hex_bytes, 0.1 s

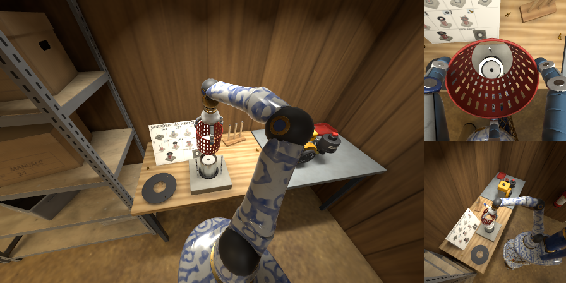R -11 452 594, -2 97 25, 93 11 -35, 139, tips 0 -83 145, 67 37 147, -65 34 148. Base. Camera 842, 0 67 75, 100 0 0

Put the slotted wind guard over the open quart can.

7D37D581280080080020F800800800800800800800800800800800800
